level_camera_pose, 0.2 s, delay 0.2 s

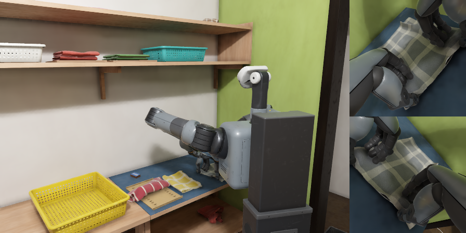R 254 645 1379, 0 100 2, 51 -2 86, 27, tips 16 23 124, 25 66 125, 6 67 124, -14 65 121. L 166 645 1469, 1 100 0, -88 1 -48, 30, tips 17 -20 124, 25 -67 125, 6 -66 125, -14 -65 121. Base. Camera 663, 0 20 98, 100 2 0
R563661595500600502551498586027t500500500i500500500m500500500r500500500 L542661617501600500412501452030t500500500i500500500m500500500r500500500 B500500500

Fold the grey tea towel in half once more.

R564662596500600501551499586010t500509500i499491500m500492500r500492500 L543662618501600500413501452012t500489500i499510500m500508500r500508500
